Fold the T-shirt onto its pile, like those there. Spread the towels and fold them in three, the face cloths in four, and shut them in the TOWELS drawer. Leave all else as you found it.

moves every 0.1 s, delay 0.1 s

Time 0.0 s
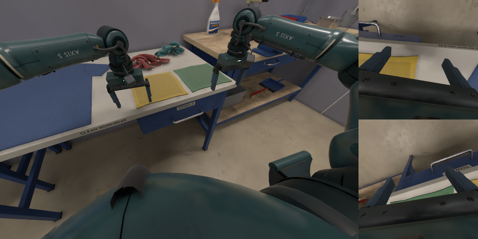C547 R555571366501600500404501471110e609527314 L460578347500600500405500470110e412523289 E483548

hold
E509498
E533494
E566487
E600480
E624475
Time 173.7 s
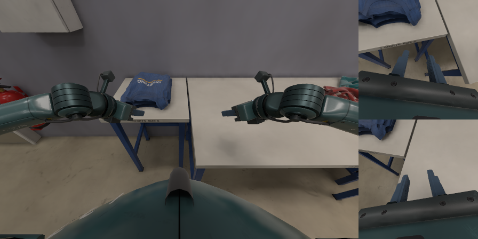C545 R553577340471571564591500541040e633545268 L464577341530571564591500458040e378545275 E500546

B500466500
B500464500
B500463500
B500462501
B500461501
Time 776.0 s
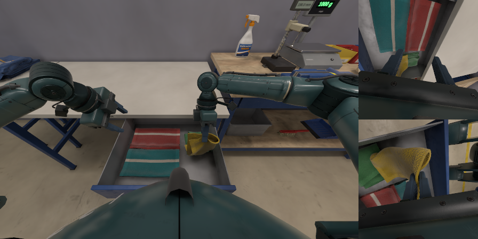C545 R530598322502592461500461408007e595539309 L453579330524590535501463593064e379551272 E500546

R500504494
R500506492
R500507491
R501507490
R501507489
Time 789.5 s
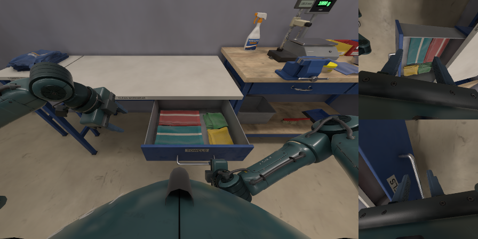C545 R540630307500579561500561421036e606561299 L453579330524590535501463593064e379551272 E500546

R500508504514501500500e500527487
R500505504511500500500e500520488
R500503503508500500500e500513492
R500501502505500500500
R500500500
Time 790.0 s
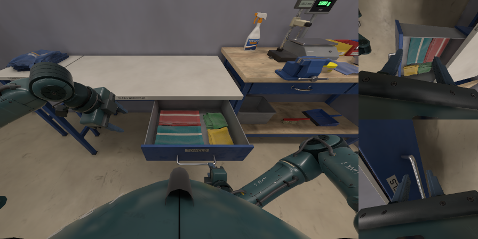C545 R540634308500563578500578437036e604574293 L453579330524590535501463593064e379551272 E500546

hold
hold
R500502503
R500504505e504502496
R500505508e506504492
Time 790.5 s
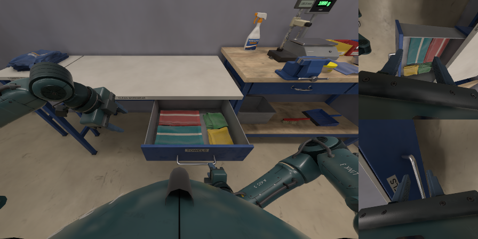C545 R540634309500561579500579439036e604574293 L453579330524590535501463593064e379551272 E500546

R500507510501500500500e505504493
R500508512
R500509513501500501500
R500509512501500501500
R501508511501500500500
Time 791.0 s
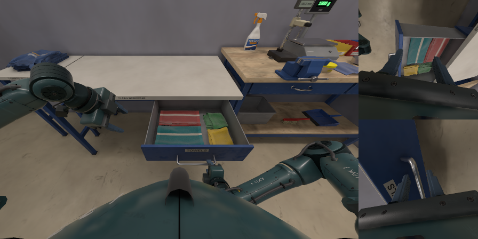C545 R540638314500560580500580440036e606576291 L454580330524590535501463593064e379551272 E500546

R500506508
R500504506
hold
hold
R500500500
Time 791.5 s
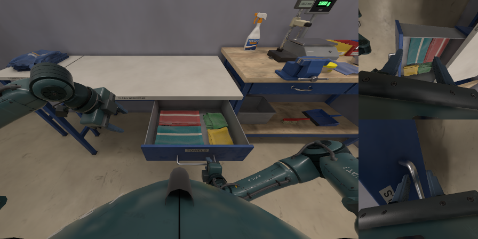C545 R540641318500559580500580441036e605576291 L453580330524590535501463593064e379551272 E500546

hold
R500500500501500500464
hold
R500500500500500500500
hold
hold
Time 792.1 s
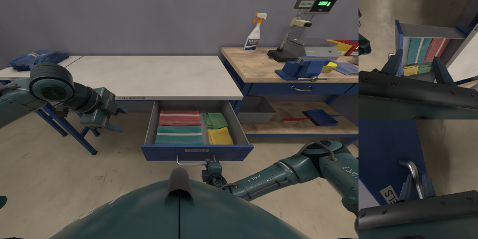C545 R540640319500558581500581442013e605576291 L453580330524590535501463593064e379551272 E500546

hold
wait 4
R500503500
R500503503
R500503509
R500503516
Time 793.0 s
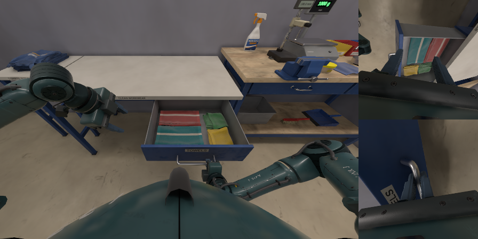C545 R540640319500558581501581442012e605575291 L453580330524590536501463593064e379551272 E500546

R500503520
R500503522
R500503523
R500503524
R500503524
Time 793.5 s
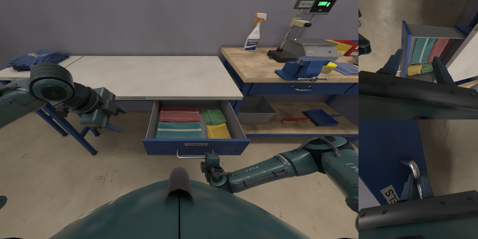C545 R540640329500559581501581441012e606573293 L453580330524590536501463593064e379551272 E500546

R500504523
R500504523
R499504524
R499504524
R499504523
